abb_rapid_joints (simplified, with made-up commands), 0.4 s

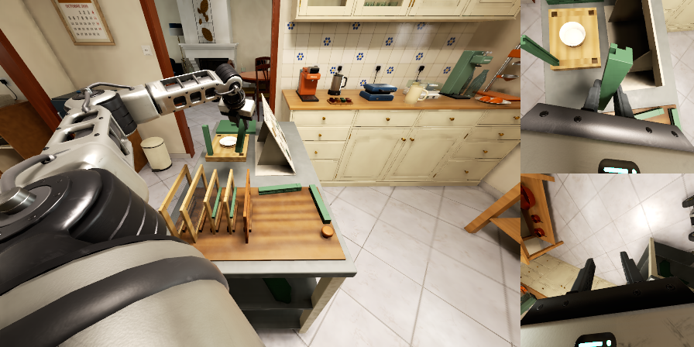R joints 138 71 -108 116 -84 97 -30, 407 -332 364, 36 -11 -93, -88 27 -38, 46. L joints 103 83 -97 90 -113 72 38, 484 574 250, 44 35 -83, 51 -86 -9, 23. Torso joints 467. Base. Head 47 38. Camera 99 63 513, 54 57 -62, 73 -68 0
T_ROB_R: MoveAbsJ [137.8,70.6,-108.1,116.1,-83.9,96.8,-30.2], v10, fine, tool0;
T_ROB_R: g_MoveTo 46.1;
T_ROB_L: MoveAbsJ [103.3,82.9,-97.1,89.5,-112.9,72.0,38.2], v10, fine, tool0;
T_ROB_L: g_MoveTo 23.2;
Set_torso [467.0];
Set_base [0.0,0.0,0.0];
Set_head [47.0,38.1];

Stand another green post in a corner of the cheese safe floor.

T_ROB_R: MoveAbsJ [137.6,70.8,-108.3,116.4,-84.1,96.6,-30.1], v10, fine, tool0;
T_ROB_L: MoveAbsJ [96.7,79.0,-97.7,70.7,-116.7,50.3,45.8], v300, fine, tool0;
T_ROB_L: g_MoveTo 0.1;
Set_torso [468.6];
Set_base [-0.2,0.0,0.0];
Set_head [46.9,38.1];
